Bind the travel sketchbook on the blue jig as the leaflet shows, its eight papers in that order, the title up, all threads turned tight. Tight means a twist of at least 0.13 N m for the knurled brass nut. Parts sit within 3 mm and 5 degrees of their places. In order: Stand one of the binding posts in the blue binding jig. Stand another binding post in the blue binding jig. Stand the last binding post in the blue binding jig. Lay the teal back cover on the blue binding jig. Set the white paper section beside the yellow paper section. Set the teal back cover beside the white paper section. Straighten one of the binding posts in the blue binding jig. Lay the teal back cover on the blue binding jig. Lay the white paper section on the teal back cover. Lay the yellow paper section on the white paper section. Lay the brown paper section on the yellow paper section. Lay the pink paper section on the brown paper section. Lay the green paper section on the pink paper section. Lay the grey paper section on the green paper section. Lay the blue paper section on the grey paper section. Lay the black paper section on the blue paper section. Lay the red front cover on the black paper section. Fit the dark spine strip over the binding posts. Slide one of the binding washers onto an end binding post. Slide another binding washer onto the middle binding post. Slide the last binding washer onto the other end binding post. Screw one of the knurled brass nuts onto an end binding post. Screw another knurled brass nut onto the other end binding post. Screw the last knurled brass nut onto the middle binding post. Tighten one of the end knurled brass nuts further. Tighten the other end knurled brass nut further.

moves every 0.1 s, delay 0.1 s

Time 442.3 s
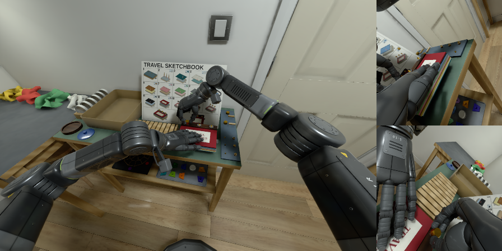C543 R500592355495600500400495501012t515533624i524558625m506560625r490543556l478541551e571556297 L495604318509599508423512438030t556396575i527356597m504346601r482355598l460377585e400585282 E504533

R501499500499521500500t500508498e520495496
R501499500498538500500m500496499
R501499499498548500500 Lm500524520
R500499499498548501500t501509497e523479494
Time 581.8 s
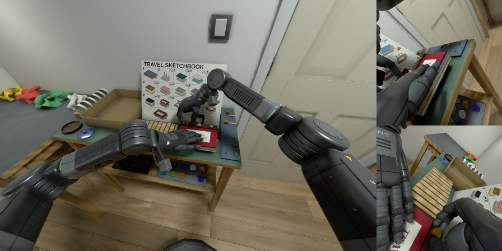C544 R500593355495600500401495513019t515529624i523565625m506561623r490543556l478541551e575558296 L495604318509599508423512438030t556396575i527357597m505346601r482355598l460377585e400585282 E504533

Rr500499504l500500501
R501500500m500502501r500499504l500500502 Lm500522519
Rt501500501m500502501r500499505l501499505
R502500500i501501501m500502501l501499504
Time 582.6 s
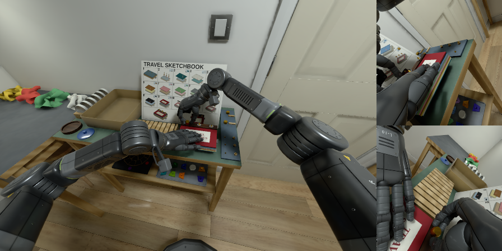C544 R500593355495600500401495512016t515531624i524563626m506562625r490540566l479539559e574558296 L495604318509599508423512438030t556396575i527357597m504347602r482355598l460377585e400585282 E504533

Rt500505500i500499500m500501500
Rt501507498i499496499m500497499r500501499
Rt502515495i498493497m500493497r500500497l500500497
Rt502521492i498489496m499489495l501500497
R500500499500503500500t502520492r500500497
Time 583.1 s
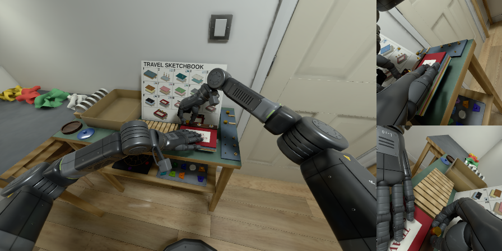C544 R500593355495600500401495512012t515534624i524561626m506561625r490540565l479539559e574558296 L495604318509599508423512438030t556396575i527357597m504347602r482355598l460377585e400585282 E504533

R500500499499519500500t502521492i498488496m499489495r500500497l501501498e516496496 Lm500522519
R500500499498536500500r500500497l500500498
R500499499498547500500t504520492m500490496r500500497l500500498
R500500499498549500500t505517494i498491497m500492497r500500497l500500498
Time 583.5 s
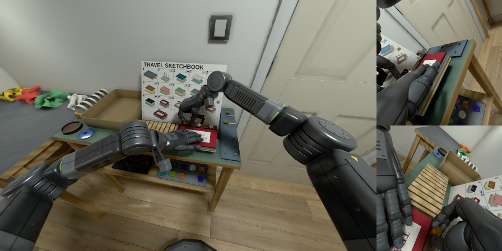C543 R500593355496600499406496533010t512535624i524559625m505559625r491540561l479540555e579557295 L495604318509599508423512438030t556396575i527357597m504347602r482355598l460377585e400586282 E504533

R500500500498549500500t507518494m500490496l500501498e508491498
R500499500498550501500t510520493i498491497m500488495r500501498l500501498
R500499501499540501500l500501498
Rt513519493r499501498
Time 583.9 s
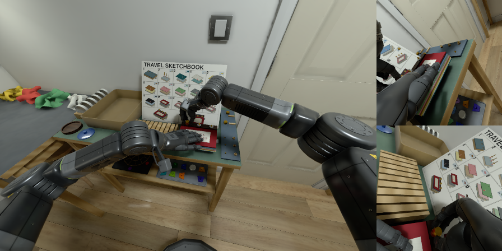C543 R500593355496600500443498582008t508536623i525558625m506560625r491540558l479540553e583553294 L495604318509599508423512438030t556396575i527357597m504346602r482355598l460377585e400586282 E504533

R500498500500508501500t514519493i497490496r499501499l500501499
hold
Rt516519493i497489496m499491496r500502499
hold
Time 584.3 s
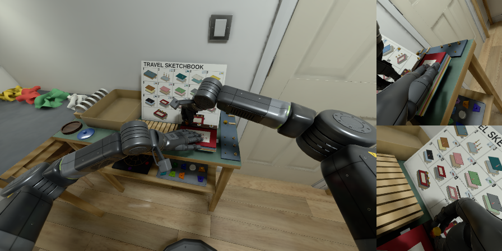C543 R500593355495600501461497592007t508537623i525558625m507558625r490541557l478542551e582552294 L495604318509599509423512438030t556396575i527357597m504347602r482355598l460377585e400585282 E504533

Rt511514496i497492497m499494497r500501500
R499499499499500500500t503504499i499498499m500499499r500499500
Rt499500500i500501500m501501500
Rt500499500i500501500m501501500r500499500
R500499499500496500500t501498500i500502500m500502500
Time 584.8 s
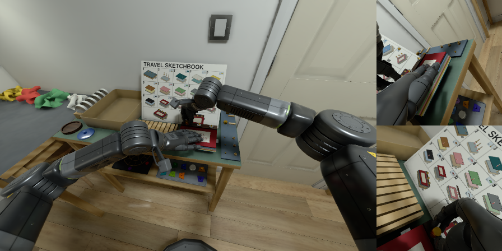C543 R500593355495600500461498592010t507535623i525560626m506559625r490542556l478542551e582552294 L495604318509599509423512438030t556396575i527357597m504347602r482355598l460377585e400585282 E504533

R500499498501480500500t501498500i500502500m500502500
R500499498502463500500t503494500i500506500m500506500r500499502l500499501 Lm501522518
R501500499503453500500t505493501i499505500m500507500r500499504l501498503
R501500499503451500500t506495501m500507500l500498505
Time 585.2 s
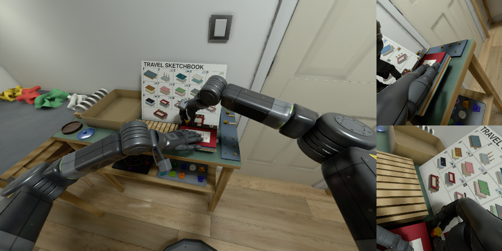C543 R500593355495600499435497576018t509531623i525564626m506564625r490541558l478541552e583553294 L495604318509599509423512438030t556396575i527357597m504347602r482355598l460377585e400585282 E504533

R501500499503450500500m500503500r500500506l500499505
R501500499503450500500t503498500m500499500l500500503
R501500499502462501500m500498500r500500504
R501500499501480501500t501498500l501500502 Lm500521518
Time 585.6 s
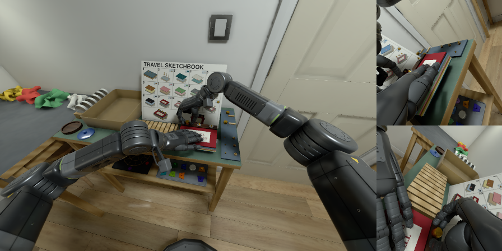C543 R500593355495600500403495522025t515528624i524566625m506567625r490540564l478540557e578559295 L495604318509599509423512438030t556396575i527357597m505347602r482355598l460377585e400585282 E504533

Rr500500502l500500502
Rt500499501
hold
Rl501499501
Rt500500501i500498500m500499500
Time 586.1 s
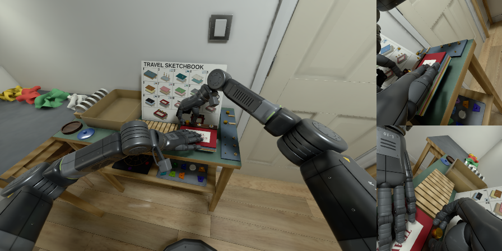C543 R500593354495600500401495512024t516528624i524566625m506567625r490540566l478539559e575559296 L495604318509599508423512438030t556396575i527357597m504347602r482355598l460377585e400585282 E504533

Rt499505500i500494500m500495500
hold
Rt499506500i500494500m500495500
Rt500506500i500494500m500501500
Rt500506500i500494500m500501500
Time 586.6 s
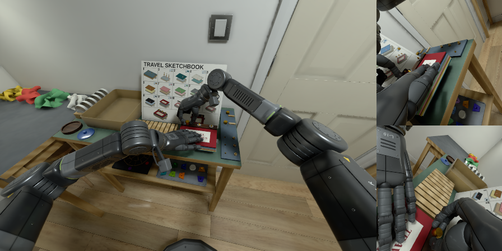C543 R500593354495600500401495512016t515531625i524560626m506563626r490540566l479539560e575559296 L495604318509599508423512438030t556396575i527357597m504347602r482355598l460377585e400585282 E504533

Ri499494500
Rt501509497i499496498m500495498l500500499
Rt502519493i497491496m499490496r500500497l500500498
Rt503529487i497486493m499486494l501500497
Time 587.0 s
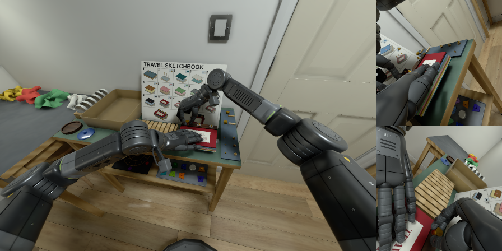C543 R500593354495600500401495512011t515534625i524556626m506564625r490540566l479539560e575559296 L495604318509599508423512438030t556396575i527357597m504347602r482355598l460377585e400585282 E504533

Rt503530486i497486494m499486494r500500497
R500500501500513500500i497486494m500486494r500500497l501500497
R499500501499531499500t503528487i497489495m500485493r500500497e522493495
R499500501498545500500r500500497l500500498
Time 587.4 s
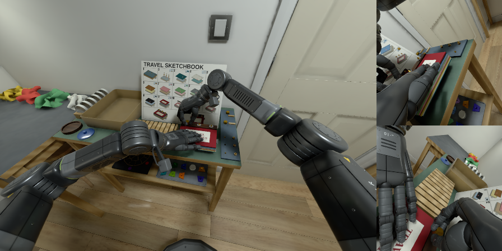C543 R500593354495600499401495515007t515537624i524553624m506563625r490540563l480539556e576559296 L495604318509599508423512438030t556396575i527357597m504347602r482355598l460377585e400585282 E504533

R499499502498549500500t505528487i497491496m499484493r500500497l500500498
R499499503499548501500e511490497
R499499503500536501500i498495498m498482492r500501497l500501498
Rt509528487i499498499m498481492
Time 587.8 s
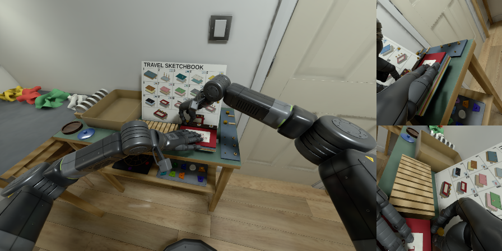C543 R500593354496600499426498567004t511537624i523548622m507565625r491540559l479539554e583555294 L495604319509599508423512438030t556396575i527357597m504347602r482355598l460377585e400586282 E504533

R501499504500506500500
Ri500501500r499501499l500501499 Lm501522519
Rt501524489i499495498 Lm501522519
R502500500500500500500t499523489m498486494r499501499l500501499 Lm501522519
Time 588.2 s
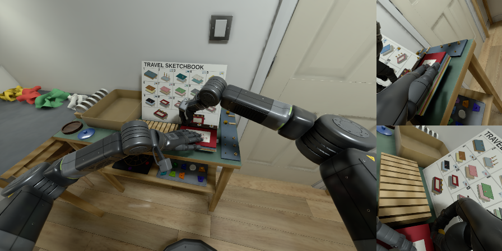C543 R499593354495600500437497578000t520542622i523550623m507561625r490541557l479540552e583555294 L495604319509599508423512438030t556396575i527357597m505346601r482355598l460377585e400585282 E504533

Ri497489496r500501499l500501499
hold
Ri496488495r500501499 Lm499523519
Rm500487494
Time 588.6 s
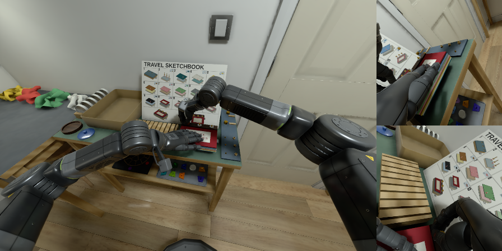C543 R498593354494600500437497578000t518545622i523553625m506560624r490542556l478541551e583555294 L495604318509599508423512438030t556396575i527357597m505347602r482355598l460377585e400585282 E504533

Rt500518492i497490496m500489495r500501500l500500501
Rt498503498i500500499m500496498r500500503l501499503
Rt497486502i501512501m500505500r500498508l501498507
Rt496480502m500508501r500498506l500499505
Rt495480502i501511501m500508501r500499503l500499503
Rt496487501i500507500r500500502l500500502
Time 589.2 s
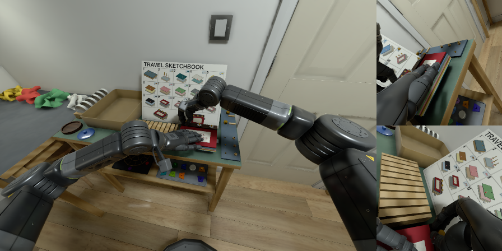C543 R499593354495600500437497578013t518535623i524562625m506564625r490541562l479540556e583555294 L495604318509599508423512438030t556396575i527357597m504347602r482355598l460377585e400585282 E504533

Rt499497500m500502500r500500502
R500499499t500501500i500502500
R501499500t501503500i500499500m500498500r500500502l500500501 Lm500521518
R503498502500501500500t501503500 Lm500521518
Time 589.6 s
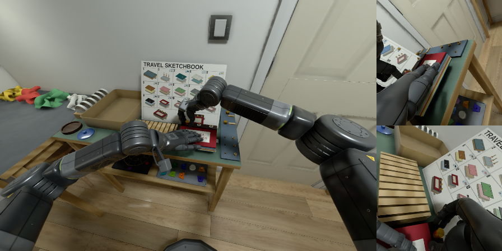C543 R499593354495600500437497578030t514524624i524568625m506569625r490541564l478540558e583555294 L495604318509599509423512438030t556396575i527357597m504347602r482355598l460377585e400585282 E504533

hold
hold
R501499500501491500500
R502499500502474500500
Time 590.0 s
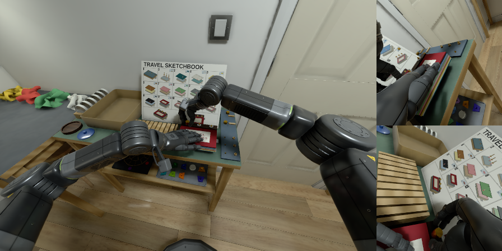C543 R500593355495600500438497579025t515527624i524567625m506567625r490541566l478540559e583555294 L495604318509599508423512438030t556396575i527357597m504347602r482355598l460377585e400585282 E504533

R503500500502459500500
R502500500502451500500
R501499499503450500500
R501499499503463500500
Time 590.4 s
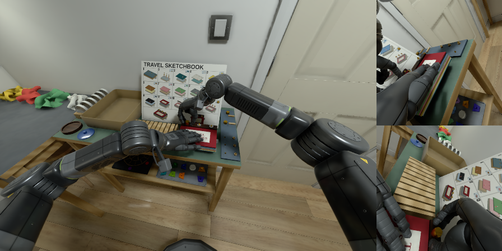C543 R500593355495600499411496545025t515527624i524567625m506567625r490541566l478540559e581558294 L495604318509599508423512438030t556396575i527357597m504347602r482355598l460377585e400585282 E504533

R501499499502481501500
Lm500522519
R501500500500499500500
R501500500
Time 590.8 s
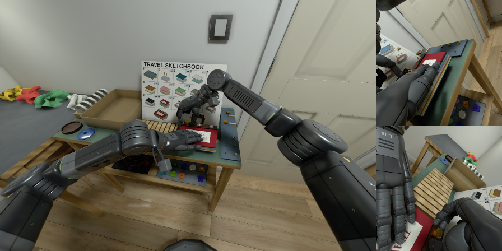C543 R500593354494600500401494513025t516527624i524567625m506567625r490541566l478540559e575560296 L495604318509599508423512438030t556396575i527357597m504347602r482355598l460377585e400585282 E504533

hold
hold
Rt499499501
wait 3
Rt499500500i500499500m500499500
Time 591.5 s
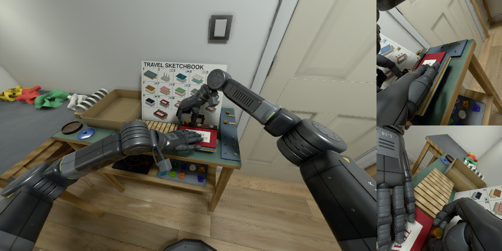C543 R500593355495600500401495513024t516528625i524567625m506567625r490541566l478540559e575560296 L495604318509599508423512438030t556396575i527357597m504346602r482355598l460377585e400585282 E504533

R501500501t499503500i500497500m500497500 Lm501522519
Rt499506500i500495500m500495500
Ri500495500m500495500
R500500500t500506500i500495500m500495500
Rt500506500i500495500m500494500
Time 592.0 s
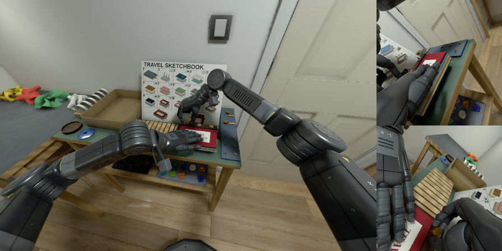C543 R500593355495600500401495513015t515532625i524562625m506562626r490541566l478540559e574559296 L495604318509599508423512438030t556396575i527357597m505347602r482355598l460377585e400585282 E504533

Rt500501500i500494500m500500499
Rt500508497i499497499m500496498 Lm500522519
Rt502520493i498493497m500491496r500500498l501500498
Rt503530487i497488494m499486494r500500497
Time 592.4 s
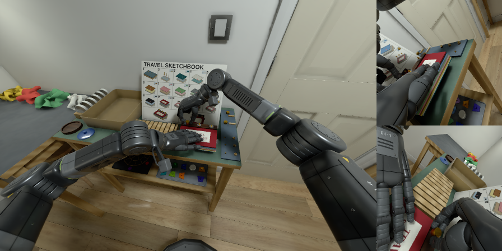C543 R500593355495600500401495513012t515533625i524559626m506561625r490541566l478540559e574559296 L495604318509599508423512438030t556396575i527357597m505346602r482355598l460377585e400585282 E504533

Rt503528488m499487494l501501497
R500500500500503500500t503528488i498487495r500500497
R500499500499518500500t503529487i498487495m500486493r500500497l500500498
R500499500498535500500l500500498e525493494
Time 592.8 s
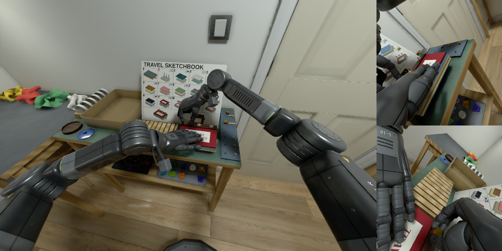C543 R500593355495600500401495515009t515535624i524558625m505560625r490541562l479540556e575560296 L495604318509599509423512438030t556396575i527357597m504347602r482355598l460377585e400585282 E504533

R500499500498546500500r500500497l500500498
R500499500498549500500
R499499501498549501500t507528488r500501497l500501498
R500499502498547501500 Lm501522518
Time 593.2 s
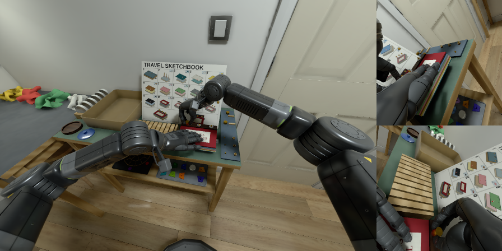C543 R500593355496600499426497567008t509536623i524556624m506562626r490541559l479540554e583556294 L495604319509599508423512438030t556396575i527357597m504347602r482355598l460377585e400586282 E504533

R500498502499532501500t513528488i497491496m499483492l500501498
R501498502500516500500t516528488r499501498
hold
Rt518528488
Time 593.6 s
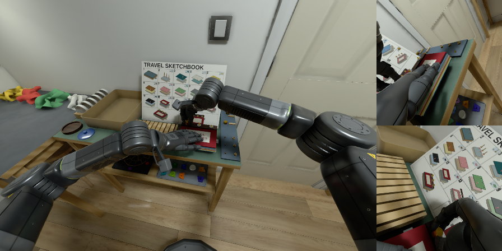C543 R500593355495600500454497589007t506536623i524555624m506562626r490542556l478542551e583553294 L495604319509599508423512438030t556396575i527357597m504347602r482355598l460377585e400586282 E504533

hold
R502498502499508500500t519526489i498493497m500484492r500501500
R501498502499521500500t518525490i498494498m500485493e490491503
R501498502499525500500t518524490
